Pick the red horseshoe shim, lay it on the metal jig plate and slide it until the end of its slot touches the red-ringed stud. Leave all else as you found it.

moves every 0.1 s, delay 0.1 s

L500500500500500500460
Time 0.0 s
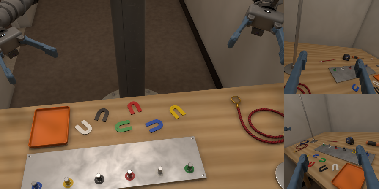C548 R428625383576507435435503424124e382634508 L576609379465507407407488534124e631588515

L491500499501499500460
L479502499503498500460
L469505499506496499460e518460457
L466509499508494499460e508483462
L465511500509493499466e498512472
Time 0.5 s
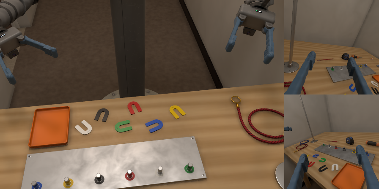C548 R428625383576507435435503424124e382634508 L568610379467510406406487531084e635579507

L460514499510493499500e489535475
L450518499512493499500e481551468
L442523499514493499500e471562458
L436527499516492499500e460569450
L436529500517492499500
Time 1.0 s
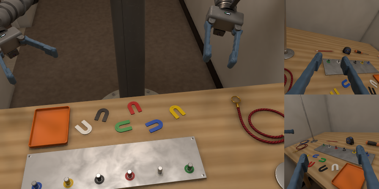C548 R428625383576507435435502424124e382634508 L549617378479525406403483517050e630593494

L437531500519492500500
L439533500520492500500e431560447
L442535500521491500500
L446536500522491500500
L451536501523491501500
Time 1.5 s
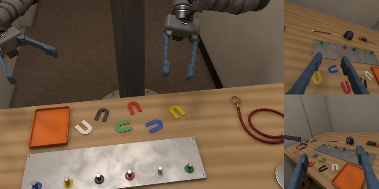C548 R428625383576507435435502424124e382634508 L523631378490550414402481500050e604621472

L456535501524492501500
L461534502524492501500e450503456
L466532502524492501500e456497459
L470531503524493500500e459495465
L474529502523493500500e457499475
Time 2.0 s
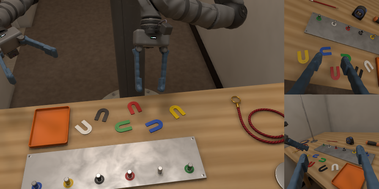C548 R428625383576507435435502424124e382634508 L506645378499576435403483482050e580627453

L478528502523493500500e455504484
L481527503523493501500e456505489
L485526503524493501500e462500488
L488524503523494500500e466498488
L492521503520495500500e471496489
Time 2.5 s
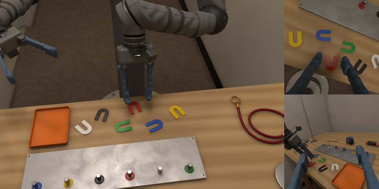C548 R428625383576507435435502424124e382634508 L497657379504594465406492468050e562627445

L495517503517495500500
L498513502513496500500
L499509501509497500500
L500505501505499500500
hold
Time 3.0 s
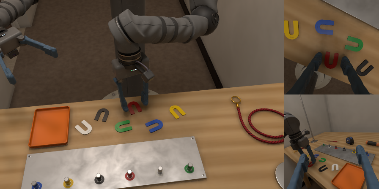C548 R428625383576507435435502424124e382634508 L496663380506599486408500461050e553625441

hold
L499505500
L499509500
L499512500
L500510500e493508509
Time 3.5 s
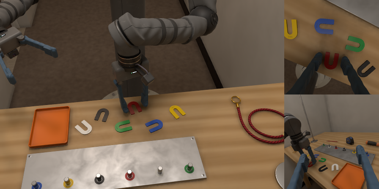C548 R428625383576507435435502424124e382634508 L495665380505599487408500461050e552626441

L500508500e492508509
L500505500e492507508
hold
hold
L500503500500500500490
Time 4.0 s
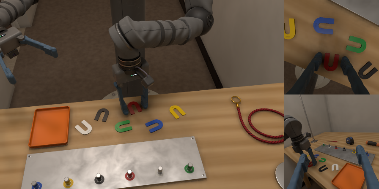C548 R428625383576507435435502424124e382634508 L495667380505599487408500461050e549628444

L500503500500500500490
L500503500500500500490
hold
L501503500500500500492
hold
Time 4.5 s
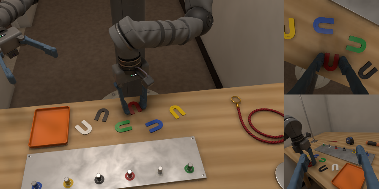C548 R428625383576507435435502424124e382634508 L495667380505599487408500461040e549628444

hold
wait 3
L500500500
L500496500
L500489500
L500480500
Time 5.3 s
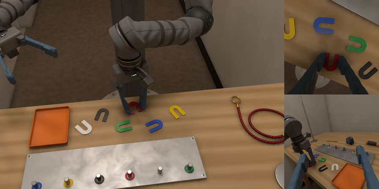C548 R428625383576507435435503424124e382634508 L495667380505599487408500461034e549628444

L500480500
L500487500
hold
hold
hold
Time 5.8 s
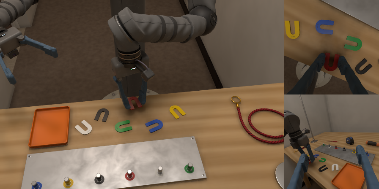C548 R428625383576507435435502424124e382634508 L495661380505599487408500461034e551625440

L499497487500502500500
L498495472500505500500
L497494457500508500500
L496495449500509500500e465486486
L497497445499509500500e458484487
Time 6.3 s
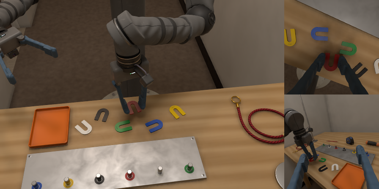C548 R428625383576507435435502424124e382634508 L495660373505599487406500466034e547622437

L496499443499508500500
L496502443499509500500
L496504443499509500500
L496507449498509500500
L496509456498508500500
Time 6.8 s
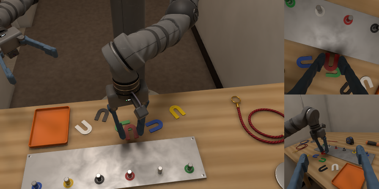C548 R428625383576507435435503424124e382634508 L493660349503599488403500478034e531611429

L497510467498507500500
L497510475498505500500
L498510484
L499509490498502500500
L499507495
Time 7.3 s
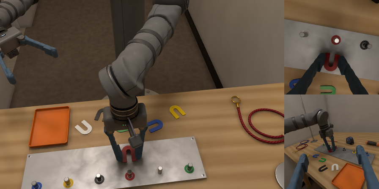C548 R428625383576507435435502424124e382634508 L492664335502599487401500487034e522596421

hold
L500503499
hold
hold
hold
L502501494497499500500
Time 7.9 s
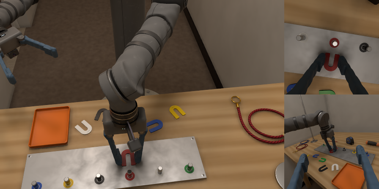C548 R428625383576507435435502424124e382634508 L492665334502599486401500488034e521595421

L502501489494499499507
L502501490
L501501494
hold
L501501499499500500500
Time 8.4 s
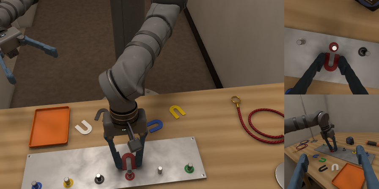C548 R428625383576507435435502424124e382634508 L492665331503598481401500487040e521595421

hold
L500501500498500500500
L500500504494501499500
L499499510488501498500
L498497516484501498500e509563542
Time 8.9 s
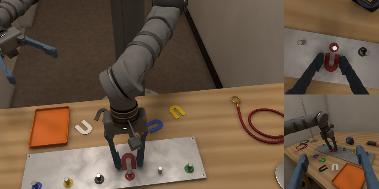C548 R428625383576507435435503424124e382634508 L493665331503597477401500488041e521599423

L497497518480501498500e508561548
L498497515478500497500
L498498510477500497500
L499498504477500497477e507536540
L500498501477500497500e514529534
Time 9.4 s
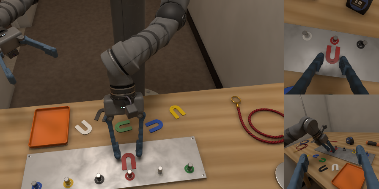C548 R428625383576507435435502424124e382634508 L492664337506586449401500488041e525623441

L500499500480500497500e517522525
L499500501487500498500
hold
hold
hold
